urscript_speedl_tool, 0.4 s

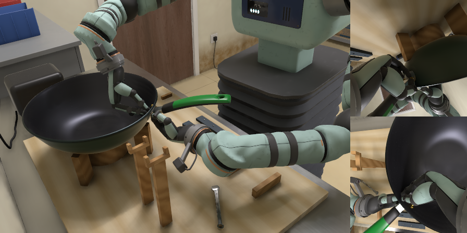R -99 380 601, 83 46 -31, -51 86 -8, 0, tips 12 34 104, 18 41 105, 3 40 105. L -83 392 602, -72 -54 43, 17 -74 -65, 1, tips 15 -28 90, 16 -45 91, 5 -37 61. Base. Camera 1397, -4 56 83, 100 7 0

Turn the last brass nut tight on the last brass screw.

speedl(in_tool([0.000, 0.000, 0.000, 0.00, 0.00, 0.00]), a=5) # right
rq_move(254) # right
set_thumb([0.000, 0.000, 0.000]) # right
set_index([0.000, 0.000, 0.000]) # right
set_middle([0.000, 0.000, 0.000]) # right
speedl(in_tool([0.000, -0.003, 0.000, 0.27, -0.21, 1.21]), a=5) # left
rq_move(255) # left
set_thumb([0.000, -0.003, -0.002]) # left
set_index([0.002, 0.003, -0.001]) # left
set_middle([0.000, 0.000, -0.008]) # left
set_base([0.000, 0.000, 0.000])
